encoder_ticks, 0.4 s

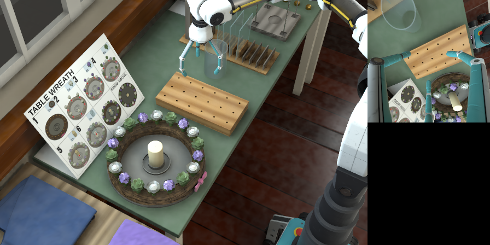R joints 92 37 -94 95 90 -86 -69, 631 -159 951, 0 1 -100, -60 80 0, 111, tips 0 -62 200, 54 31 200, -53 31 199. Torso joints 375. Base. Camera -1 936 2229, 33 -52 -78, -85 -53 -1
3095,2467,983,3128,3071,1066,1263,111,0,-62,200,54,31,200,-53,31,199,375,0,0,2048

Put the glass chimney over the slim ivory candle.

3095,2577,987,3079,3072,1056,1031,111,0,-62,200,54,31,200,-54,31,199,378,0,0,2048
